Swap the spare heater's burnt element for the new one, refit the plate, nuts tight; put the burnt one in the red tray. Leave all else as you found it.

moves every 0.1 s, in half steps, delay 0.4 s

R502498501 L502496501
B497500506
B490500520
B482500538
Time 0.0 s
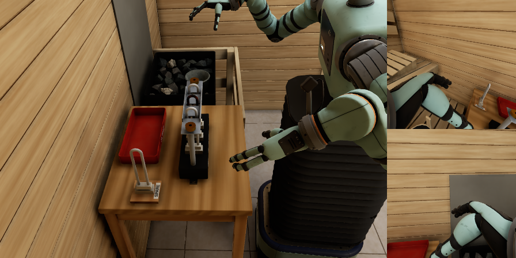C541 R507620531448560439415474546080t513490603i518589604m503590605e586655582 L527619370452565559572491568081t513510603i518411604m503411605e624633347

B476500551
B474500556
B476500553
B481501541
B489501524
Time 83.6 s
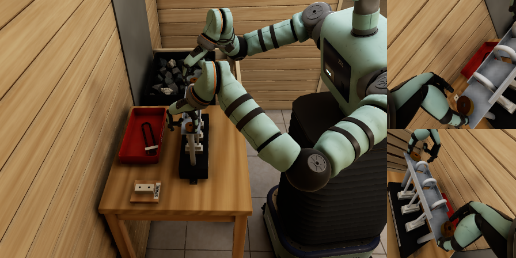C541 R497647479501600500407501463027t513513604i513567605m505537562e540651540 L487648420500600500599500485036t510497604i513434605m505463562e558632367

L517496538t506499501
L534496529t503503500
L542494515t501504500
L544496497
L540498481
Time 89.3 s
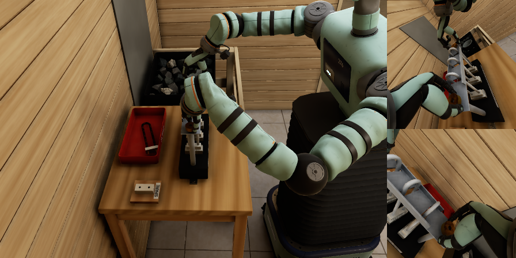C541 R498647479501600500400501493022t513515605i514562606m505537556e536634548 L495648423500600500545500411012t512479604i516447605m505462553e558637368

R500500500500442500500 Lt496483495
R500498500500468500500t500501500
R500498500500490500500
hold
hold
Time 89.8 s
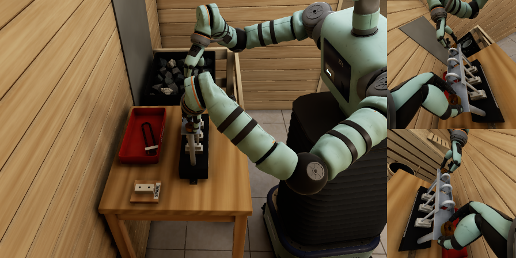C541 R497647479501600500442500419023t513514604i513564606m505537562e540647548 L495648423500600500545500411013t512480604i514447605m505462553e558637368

hold
Lt497483495
hold
hold
R500498500
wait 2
Rt499505500i500494500
Lt498482495i501513495
Ri500494500
Rt500499500i500494500
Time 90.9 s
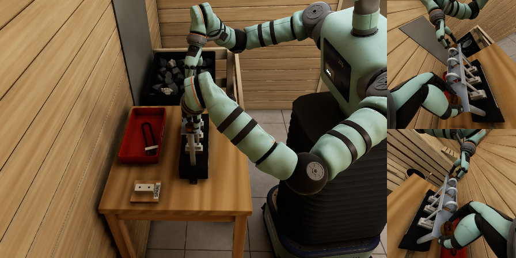C541 R497647479501600500454500411022t513515605i513564606m505537562e540647547 L495648423500600500545500411013t512480604i514447605m505462553e558637368

Rt500499500i500494500
Rt500504499i500496499
Rt501511498i501490497m500500498
Rt501517496i502484495m500500497
Ri502485495
R500498500t501509498i501491497m500500497
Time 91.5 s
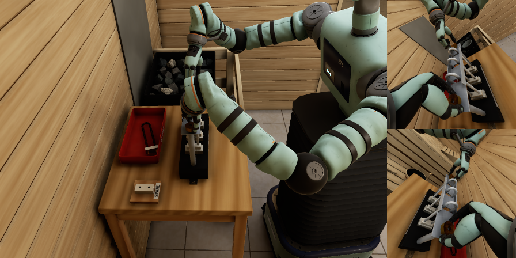C541 R497647479501600500454500411016t512517605i513556606m505537562e540647547 L495648423500600500545500411013t513480604i514447605m505462553e558637368

R500498500500518500500t501507499i501493498m500500497
R500498502500552500500e502498508
R498498502500576500500m500500497
R498498502500582500500t504510498i501491497 Lt499482495
R498498504500582500500t504512498i501489497m500500498e490466498
R500498502500582500500t504513497i502487497m500500498
R502496500500564502500t504511498i502490498m500500498
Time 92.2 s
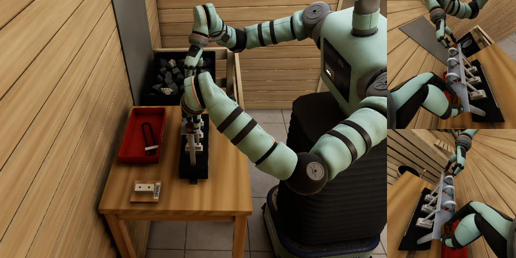C541 R497648479501600500439501421015t510519604i513556605m506537557e540647548 L495648423500600500545500411013t513480604i514447605m505462553e558637368

R502496500500532502500t505509498i501491498
Rt507511498i500490497m500501499
R500498502t507513497i500488496m500501499
Rt508515496i501486495
Rt508516496i501485495
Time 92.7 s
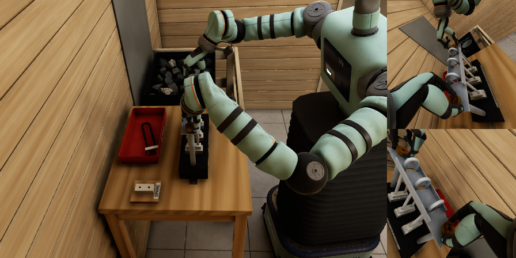C541 R497648479500600500402500481013t509520604i514555605m506537554e537637549 L495648423500600500545500411013t513479604i514446605m505462553e558637368

R502496502t504508499i500492498 Lt499491498i500507498
Rt499500500i500500501 L498494498t501500500i500501500
Rt500499500i500501500 Lt500501500i500499500
R502494500t500498500i500501500 L498494498t499501500i500499500
R502494500t500498500i500502500 Lt499502500i500498500
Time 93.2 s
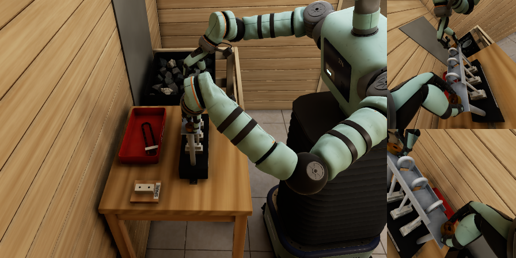C541 R497648479500600500401500484014t509520604i514555605m506538553e537636549 L495648423500600500545500411013t513479604i514447605m505462553e558637368

Rt500498500i500503500 L502494500t499502500i500498500
R504486500t502492500i500509500m500499504 L504482500t499507499i500491500m500501503
R502470500t503488500i500514500m500498506 L506466502t499512499i499484500m500500505
R508454504498498502500t503490500i499512500m500498506 L514450498502496502500m500500505
R518440508498492506500t502494500m500500505e498476508 L528438486508486506500t499507500m500500505e514486476
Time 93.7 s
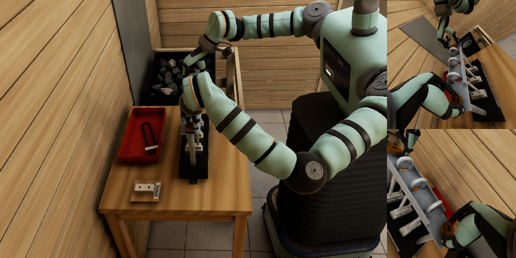C541 R497647480500600500401500484018t508517604i514557606m506538553e537635549 L494647423500600500545500411017t514483605i515443605m505462553e558637368

R538440519496484514500t502498500m500501504e506490524 L544440473514474510500i499497500m500501504
R561452529492476522500e519514548 L557454461520464514500t500501500m500501504
R575462537490472526500e529530559 L563464457522460518500
R577464539490470528500e533536557 L565468457522460518500
R569470537492472524500 L557474463520464514500
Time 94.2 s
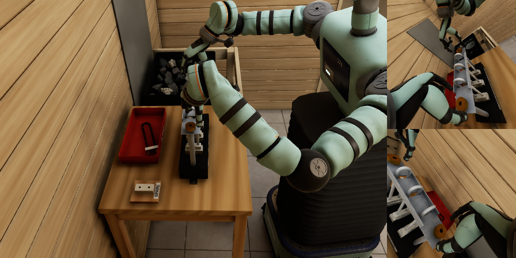C541 R498638480498600499402498482035t511506604i513572606m506536559e536630550 L497637422498600503549503413036t513494604i514428605m505463558e559632365

R552478529494478518500 L543480471516472510500
R532486519496486512500 L526486482510482506500
hold
R504498502 L502498498
hold
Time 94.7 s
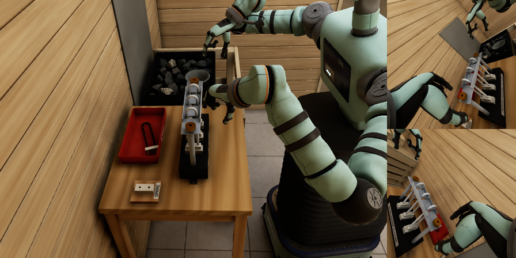C541 R515628489476596487413473460036t513505604i513572606m506537562e544635565 L512628411478596517574528438037t513495604i513426605m505464562e579636347

hold
hold
hold
R504496500 L502496500
R504494500
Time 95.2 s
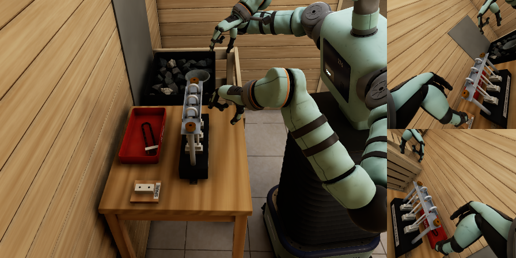C541 R519626491472595484417468455036t513505604i513572606m506537562e546637568 L515626409474595520577532446037t513495604i513427605m505464562e584636344

R504496502
hold
hold
R502496500 L502498500
hold
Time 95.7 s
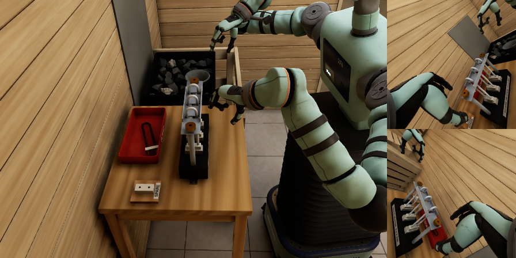C541 R519626491472595484417468455036t513505604i513572606m506537562e546637568 L515626409475595520577532445037t513495604i513427605m505464562e584636344

hold
R502498502500498500500
hold
hold
R504496500
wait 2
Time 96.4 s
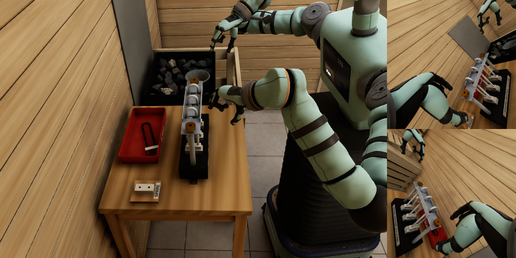C541 R519626491472595483417468454036t513505604i513572606m506537562e546637568 L515626409475595520577532445037t513495604i513427605m505464562e584636344

hold
hold
hold
hold
hold
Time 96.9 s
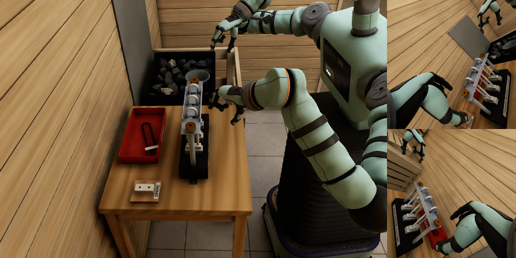C541 R520626491473595483417468454036t513505604i513572606m506537562e546637568 L515626409475595520577532445037t513495604i513427605m505464562e584636344

hold
hold
hold
hold
hold
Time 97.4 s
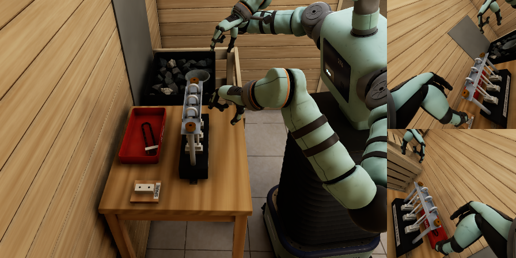C541 R520626491472595483417468454036t513505604i513572606m506537562e546637568 L515626409475595520577532445037t513495604i513427605m505464562e584636344

done
